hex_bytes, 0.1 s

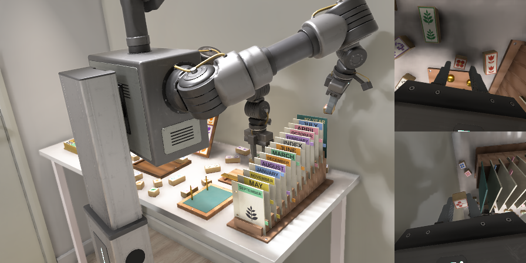R 430 381 1193, -15 92 37, -60 22 -77, 30. L 184 597 1282, 0 100 0, 64 0 -77, 44. Base. Camera 1452, -4 33 94, 99 11 0

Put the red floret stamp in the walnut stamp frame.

7BC7FC7F3800800800CCB800800800800800800999800800800
